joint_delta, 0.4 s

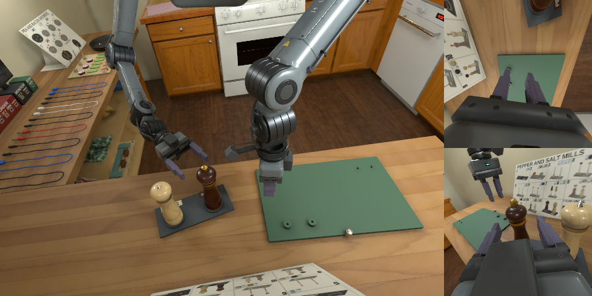R joints 19 23 -55 81 -9 16 26, 506 57 155, 49 86 -9, 87 -50 0, 78. L joints 95 35 -127 83 -56 8 -122, 534 283 169, 0 -1 -100, -99 -16 0, 34. Torso joints 697. Base. Camera 898 328 686, -64 -28 -71, -29 95 -11

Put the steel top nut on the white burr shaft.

R479539550504522509521500 L433573531413508494680500 B500500500
